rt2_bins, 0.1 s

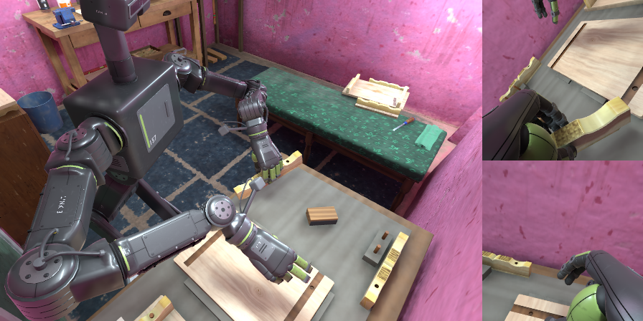R 563 -242 180, 41 30 -86, 83 -50 23, 55, tips 15 12 125, 24 82 125, 6 82 126, -10 40 66, -21 39 60. L 416 41 127, 2 3 -100, -72 70 0, 20, tips 15 -26 125, 20 -61 126, 4 -62 125, -13 -61 122, -27 -61 110. Base. Camera 545 -572 797, -23 69 -69, 95 32 1

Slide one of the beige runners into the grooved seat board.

0 128 128 128 128 128 128 108 128 128 128 128 128 128 128 128 128 128 128 128 128 128 128 128 128 123 121 132 140 241 128 128 128 128 128 128 128 128 128 128 128 128 128 128 128 128 128 128
